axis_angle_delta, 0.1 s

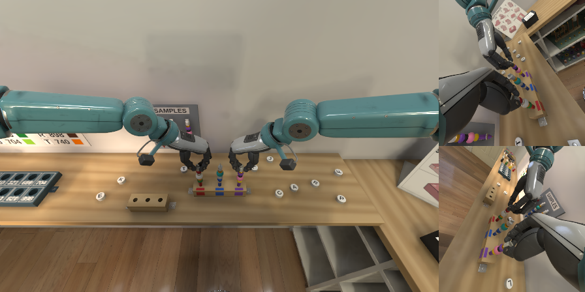R 453 -68 140, 1 -1 -100, 40 92 -1, 6, tips 14 36 124, 24 57 125, 6 56 125. L 455 67 140, 0 1 -100, -29 96 1, 5, tips 16 -37 123, 24 -58 125, 6 -57 124. Base. Head 0 45. Camera 135 0 549, 71 0 -71, 0 -100 0

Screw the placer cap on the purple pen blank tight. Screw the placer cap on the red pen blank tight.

right position: -0.1 0.1 0.0; rotation: 0.03 0.03 -1.00 16.0; gripper: 0.0; thumb: 0.1 0.6 -0.1; index: -0.1 -0.3 -0.1; middle: 0.0 -0.3 -0.1
left position: 0.0 0.0 0.0; rotation: 0.00 0.00 -1.00 16.3; gripper: 0.0; thumb: 0.0 -1.1 -0.4; index: -0.2 0.7 -0.3; middle: 0.0 0.4 -0.1
base: 0.0 0.0 0.0
